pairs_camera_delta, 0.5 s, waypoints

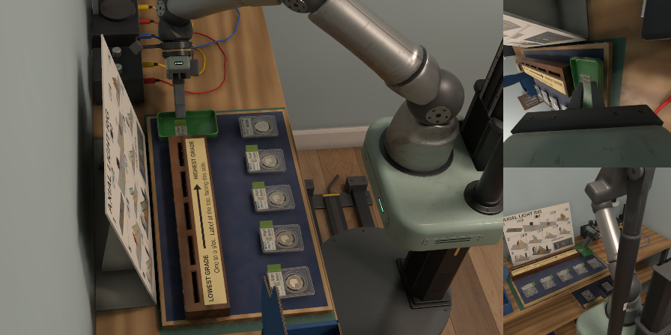R -156 -121 1625, 4 99 15, -15 -14 98, 14. Camera 2043, 7 -64 -76

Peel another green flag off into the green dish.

position x=+15 y=-11 z=-19
